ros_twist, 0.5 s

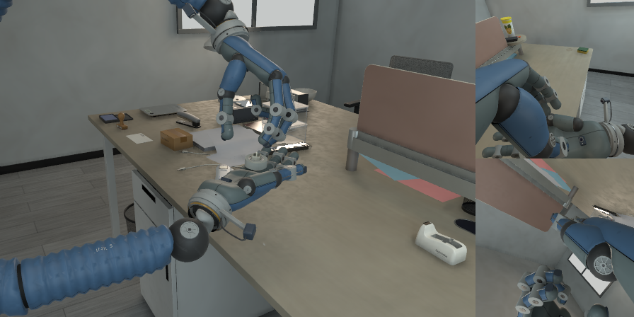R 835 332 351, 17 49 86, 25 82 -52, 45, tips 92 165 119, 46 229 154, 8 244 162, -31 231 155. L 795 291 342, -7 -42 -90, -98 18 -1, 64, tips 27 -30 198, 42 -120 200, 11 -120 199, -18 -64 107. Camera 968 -557 625, -21 91 -37, 97 23 2

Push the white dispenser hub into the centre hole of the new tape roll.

right_twist: {linear: {x: 0.000, y: 0.000, z: 0.000}, angular: {x: 0.00, y: 0.00, z: 0.00}}
right_gripper: {position: 0.046}
right_thumb: {thumb_x: 0.000, thumb_y: 0.000, thumb_z: 0.000}
right_index: {index_x: 0.000, index_y: 0.000, index_z: 0.000}
right_middle: {middle_x: 0.000, middle_y: 0.000, middle_z: 0.000}
right_ring: {ring_x: 0.000, ring_y: 0.000, ring_z: 0.000}
left_twist: {linear: {x: -0.005, y: -0.073, z: 0.075}, angular: {x: -0.70, y: 0.07, z: 0.10}}
left_gripper: {position: 0.063}
left_thumb: {thumb_x: 0.000, thumb_y: 0.000, thumb_z: 0.000}
left_index: {index_x: 0.000, index_y: 0.000, index_z: 0.000}
left_middle: {middle_x: 0.000, middle_y: 0.000, middle_z: 0.000}
left_ring: {ring_x: 0.000, ring_y: 0.000, ring_z: 0.000}
